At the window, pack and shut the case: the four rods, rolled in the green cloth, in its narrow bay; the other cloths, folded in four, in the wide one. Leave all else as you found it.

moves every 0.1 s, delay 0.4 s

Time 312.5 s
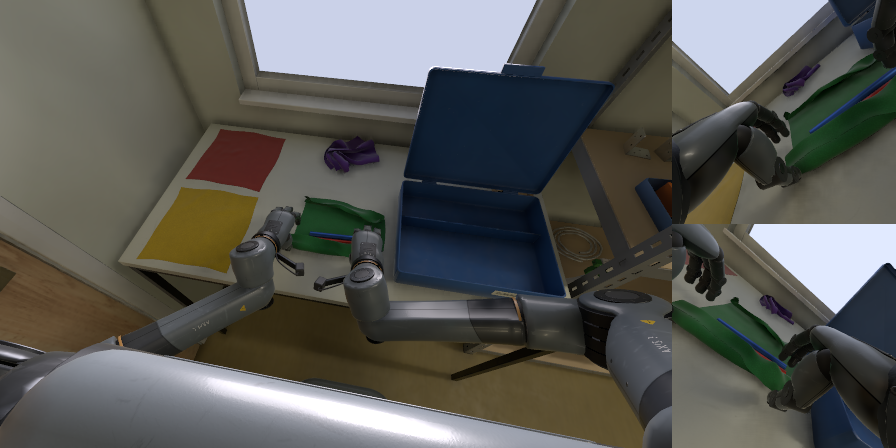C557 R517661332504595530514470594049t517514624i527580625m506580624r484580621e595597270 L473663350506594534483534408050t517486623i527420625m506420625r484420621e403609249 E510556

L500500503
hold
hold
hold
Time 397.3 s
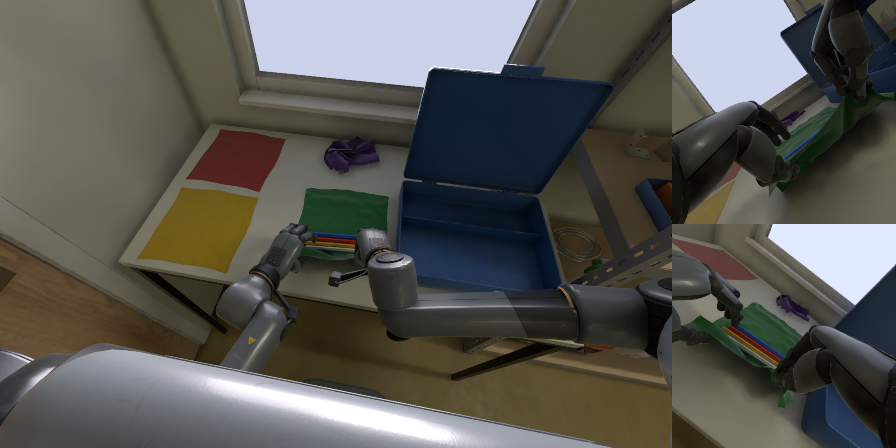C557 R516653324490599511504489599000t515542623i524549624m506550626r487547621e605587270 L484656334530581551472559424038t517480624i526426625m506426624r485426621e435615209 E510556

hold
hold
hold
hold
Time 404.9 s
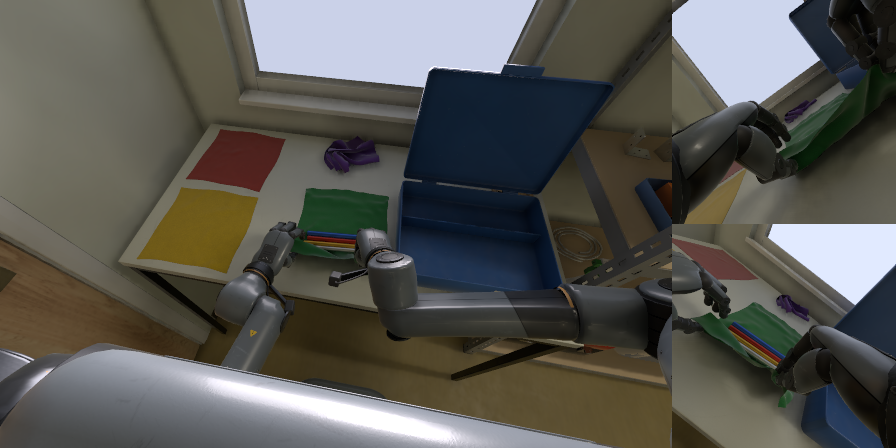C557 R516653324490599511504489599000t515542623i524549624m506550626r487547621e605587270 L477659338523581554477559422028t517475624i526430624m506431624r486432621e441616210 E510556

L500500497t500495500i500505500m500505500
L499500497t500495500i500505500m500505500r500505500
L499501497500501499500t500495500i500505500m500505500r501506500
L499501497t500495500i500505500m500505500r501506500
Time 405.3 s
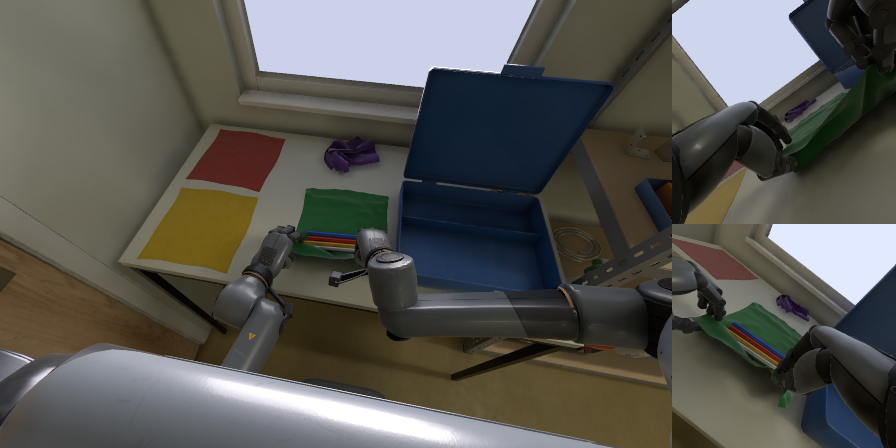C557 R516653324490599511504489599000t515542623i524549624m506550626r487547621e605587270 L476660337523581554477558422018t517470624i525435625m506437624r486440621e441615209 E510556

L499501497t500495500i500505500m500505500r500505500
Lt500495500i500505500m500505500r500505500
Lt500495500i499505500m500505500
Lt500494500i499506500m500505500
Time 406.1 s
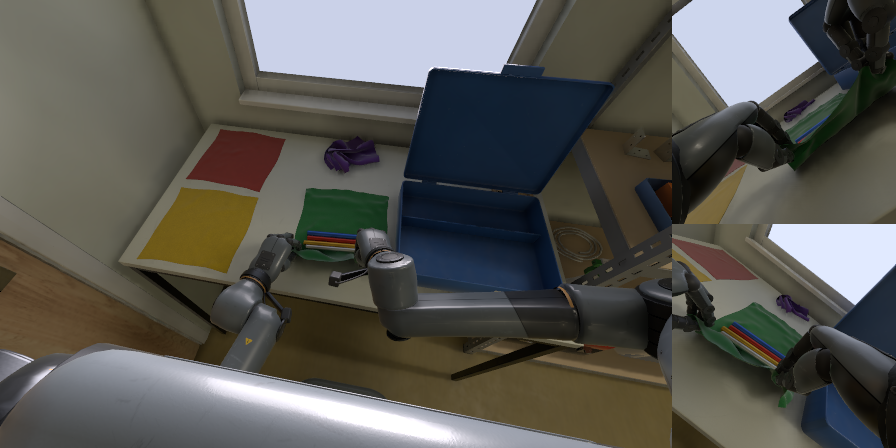C557 R516653324490599511504489599000t515542623i524549624m506550626r487547621e605587270 L476660335524581554477559422000t517460624i524445625m506448625r487452621e439615207 E510556

Lt504467486i499518492m500510495
hold
hold
hold
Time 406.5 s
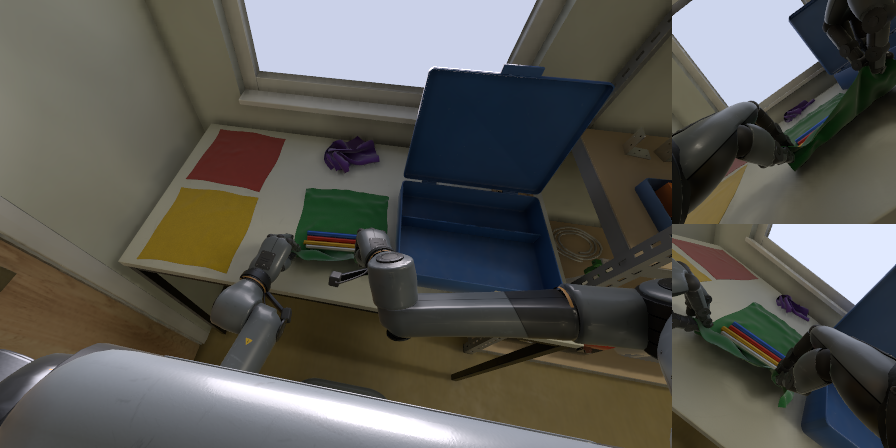C557 R516653324490599511504489599000t515542623i524549624m506550626r487547621e605587270 L476660335524581554477559422000t517461625i524448626m506450625r487453621e439615207 E510556

hold
hold
hold
hold
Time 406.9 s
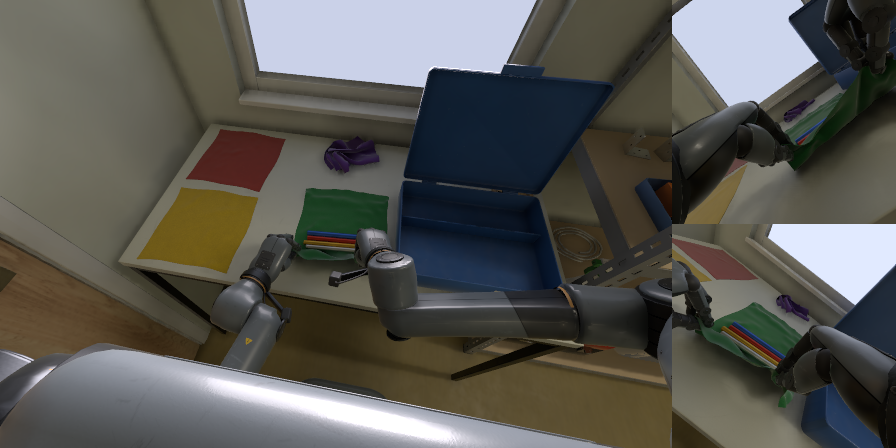C557 R516653324490599511504489599000t515542623i524549624m506550626r487547621e605587270 L476660335524581554477559422000t517459625i524446626m506450625r487453621e439615207 E510556

hold
hold
hold
hold
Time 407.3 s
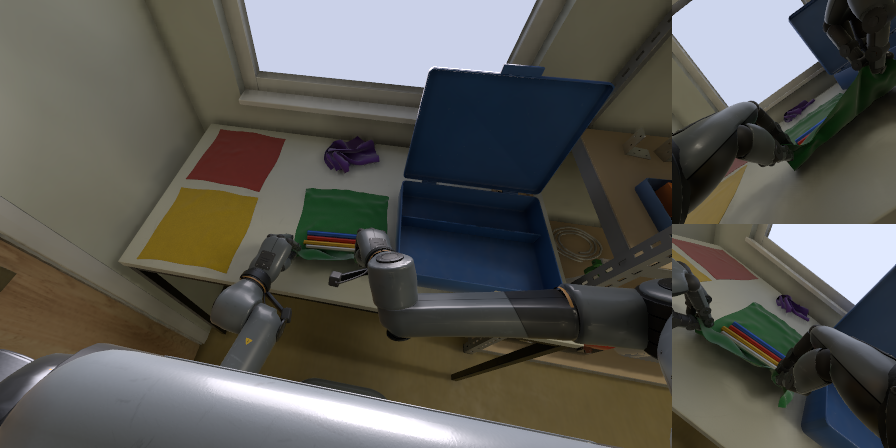C557 R516653324490599511504489599000t515542623i524549624m506550626r487547621e605587270 L476660335524581554477559422000t517459625i524446626m506450625r487453621e439615207 E510556

hold
hold
hold
hold
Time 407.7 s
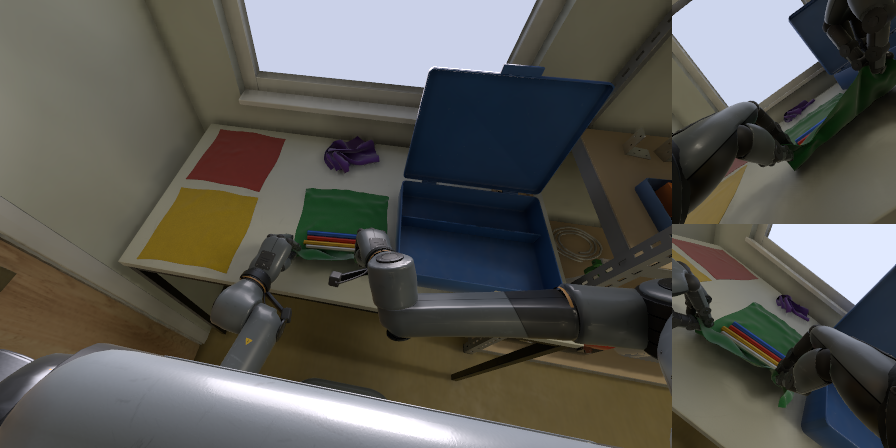C557 R516653324490599511504489599000t515542623i524549624m506550626r487547621e605587270 L476660335524581554477559422000t517459625i524446626m506450625r487453621e439615207 E510556

hold
hold
hold
hold
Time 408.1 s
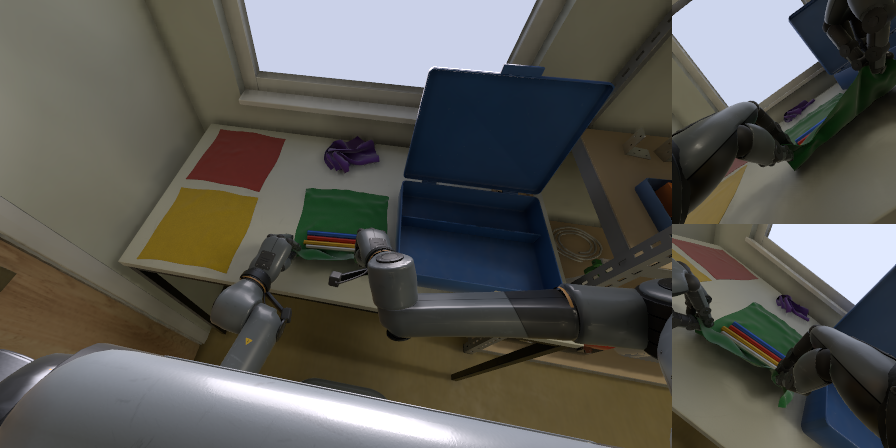C557 R516653324490599511504489599000t515542623i524549624m506550626r487547621e605587270 L476660335524581554477559422000t517459625i524446626m506450625r487453621e439615207 E510556

hold
hold
hold
hold
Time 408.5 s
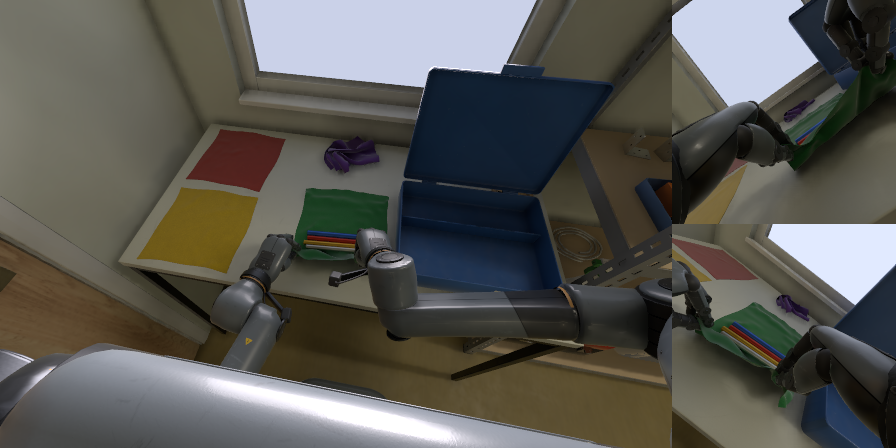C557 R516653324490599511504489599000t515542623i524549624m506550626r487547621e605587270 L476660335524581554477559422000t517459625i524446626m506450625r487453621e439615207 E510556

hold
hold
hold
hold
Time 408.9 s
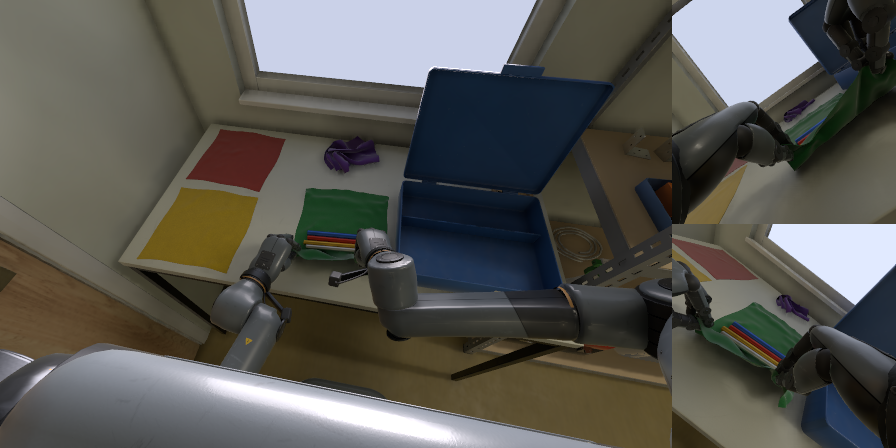C557 R516653324490599511504489599000t515542623i524549624m506550626r487547621e605587270 L476660335524581554477559422000t517459625i524446626m506450625r487453621e439615207 E510556

hold
hold
hold
hold
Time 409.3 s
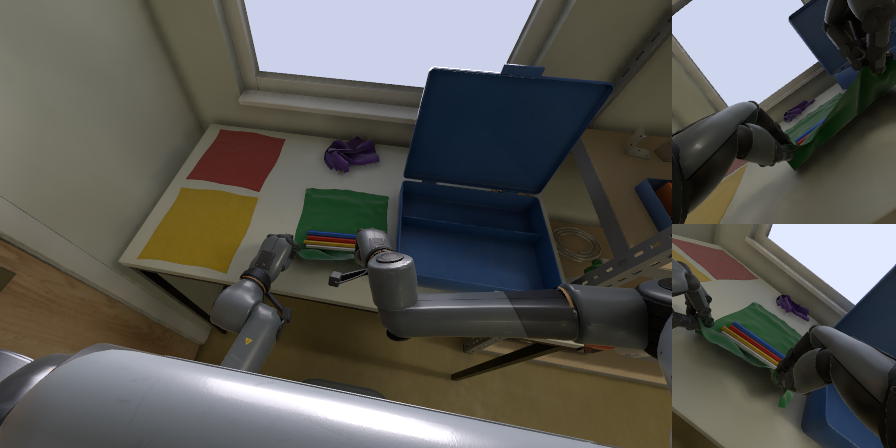C557 R516653324490599511504489599000t515542623i524549624m506550626r487547621e605587270 L476660335524581554477559422000t517459625i524446626m506450625r487453621e439615207 E510556

hold
hold
hold
hold
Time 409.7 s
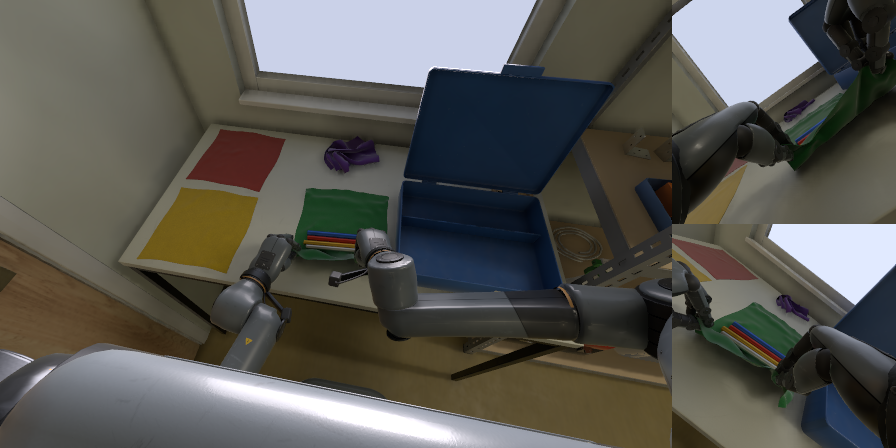C557 R516653324490599511504489599000t515542623i524549624m506550626r487547621e605587270 L476660335524581554477559422000t517459625i524446626m506450625r487453621e439615207 E510556

hold
hold
hold
hold
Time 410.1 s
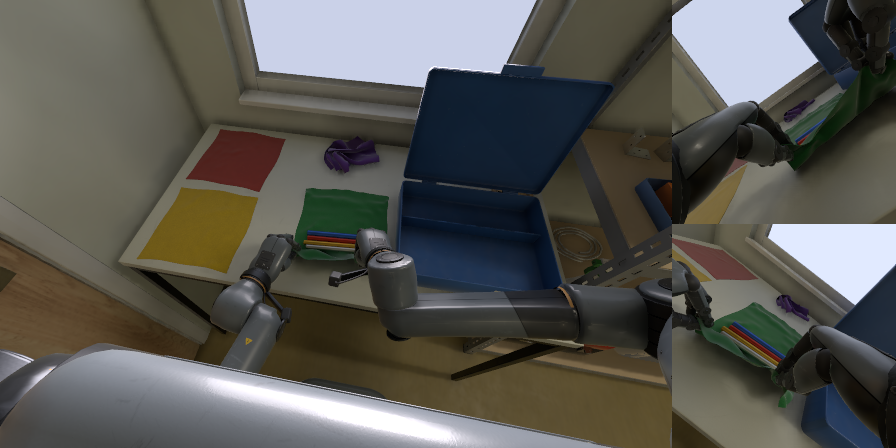C557 R516653324490599511504489599000t515542623i524549624m506550626r487547621e605587270 L476660335524581554477559422000t517459625i524446626m506450625r487453621e439615207 E510556

hold
hold
hold
hold
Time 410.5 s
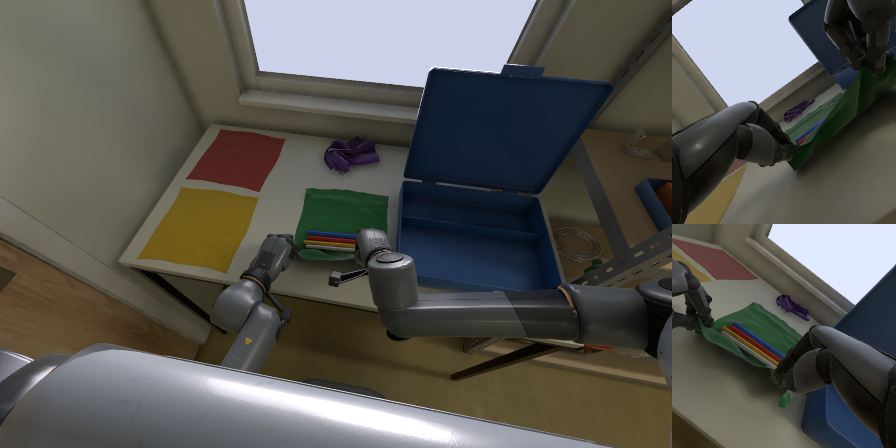C557 R516653324490599511504489599000t515542623i524549624m506550626r487547621e605587270 L476660335524581554477559422000t517459625i524446626m506450625r487453621e439615207 E510556

hold
hold
hold
hold
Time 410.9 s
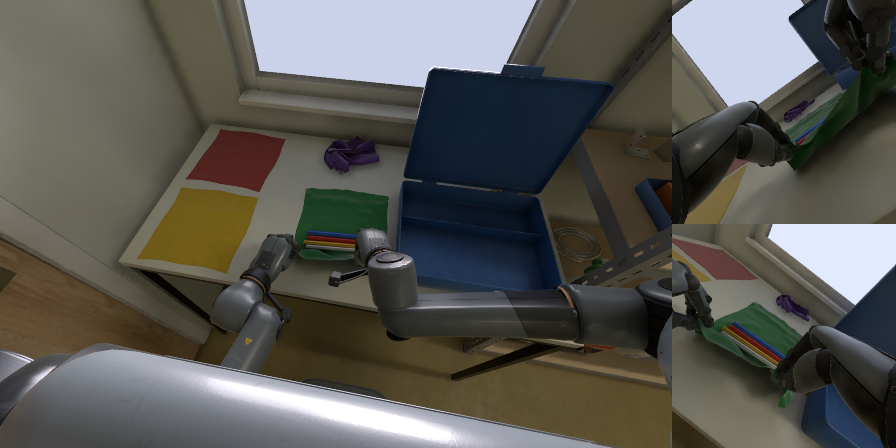C557 R516653324490599511504489599000t515542623i524549624m506550626r487547621e605587270 L476660335524581554477559422000t517459625i524446626m506450625r487453621e439615207 E510556

hold
hold
hold
hold
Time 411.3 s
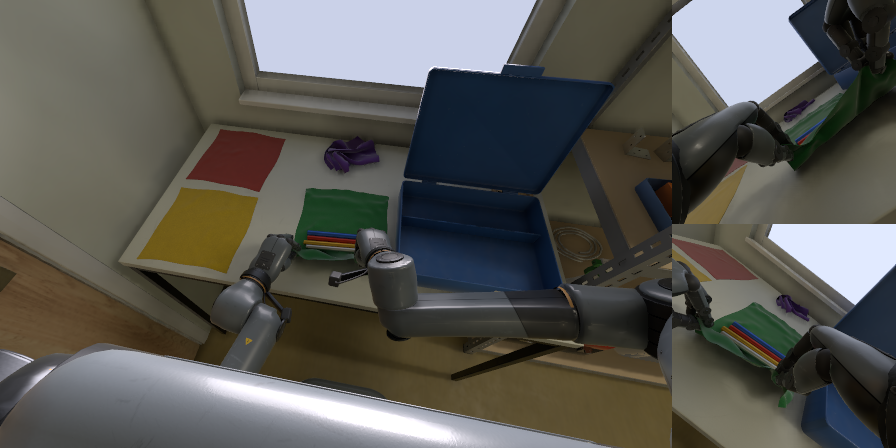C557 R516653324490599511504489599000t515542623i524549624m506550626r487547621e605587270 L476660335524581554477559422000t517459625i524446626m506450625r487453621e439615207 E510556

hold
hold
hold
hold
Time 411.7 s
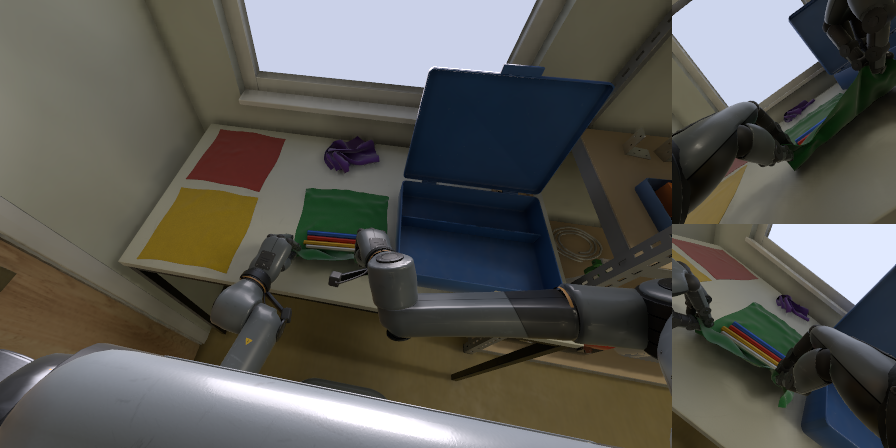C557 R516653324490599511504489599000t515542623i524549624m506550626r487547621e605587270 L476660335524581554477559422000t517459625i524446626m506450625r487453621e439615207 E510556

hold
hold
hold
hold
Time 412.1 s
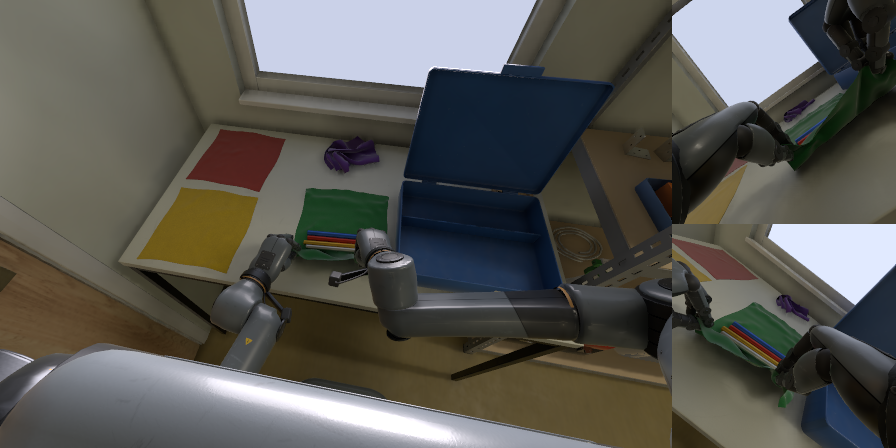C557 R516653324490599511504489599000t515542623i524549624m506550626r487547621e605587270 L476660335524581554477559422000t517459625i524446626m506450625r487453621e439615207 E510556

hold
hold
hold
hold
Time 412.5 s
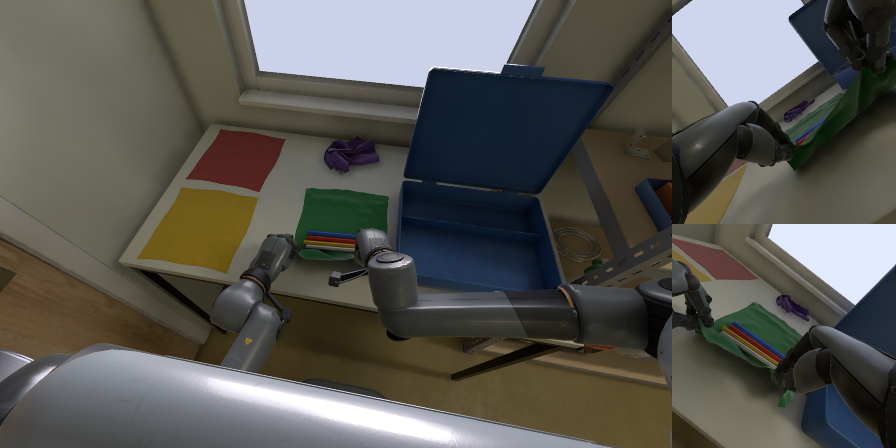C557 R516653324490599511504489599000t515542623i524549624m506550626r487547621e605587270 L476660335524581554477559422000t517459625i524446626m506450625r487453621e439615207 E510556

hold
hold
hold
hold
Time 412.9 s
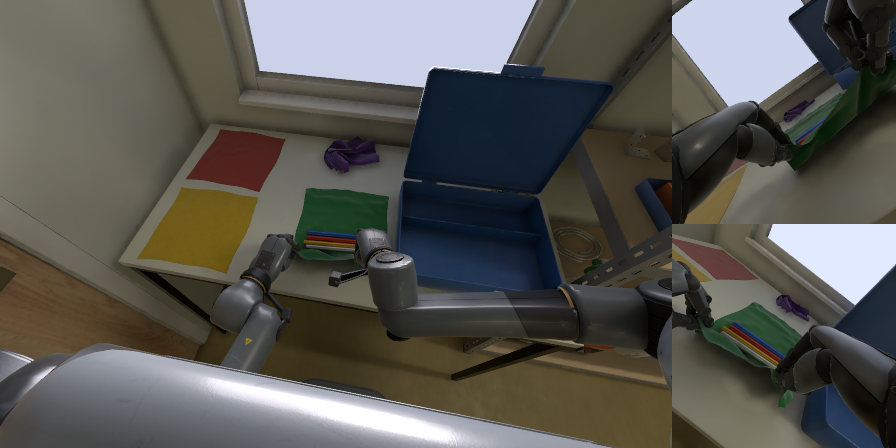C557 R516653324490599511504489599000t515542623i524549624m506550626r487547621e605587270 L476660335524581554477559422000t517459625i524446626m506450625r487453621e439615207 E510556

hold
hold
hold
hold
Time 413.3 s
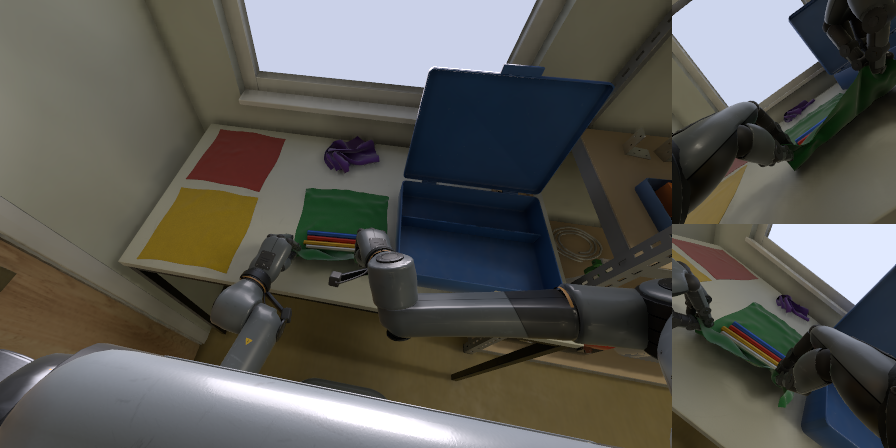C557 R516653324490599511504489599000t515542623i524549624m506550626r487547621e605587270 L476660335524581554477559422000t517459625i524446626m506450625r487453621e439615207 E510556

L500499500
R500499502e501496504 L500498500499500501500
R501499504499500500500 L500496500498500501500
R501499505 L500495501497500500500
